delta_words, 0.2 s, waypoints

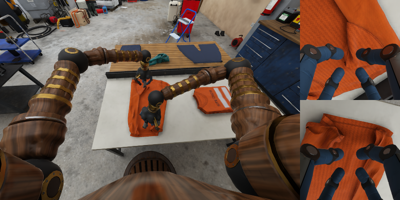R -9 690 287, -14 99 -3, -86 -11 49, 40, tips 0 -30 179, 30 0 179, 0 30 179, -30 0 179. L -59 679 658, -9 100 4, -98 -8 -16, 39, tips 0 29 179, 30 0 179, 0 -30 179, -30 0 179. Base. Head -5 55. Camera 815, 0 82 57, 100 0 0

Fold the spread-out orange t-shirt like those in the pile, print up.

R right 38 up 10 away 34 tipaway 1 ccw 4 tipright 5 close 1t500500500i500500500m500500500r500500500 L left 25 up 9 near 34 tipnear 2 ccw 2 tipright 3 open 1t500500500i500500500m500500500r500500500 B500500500 E499500
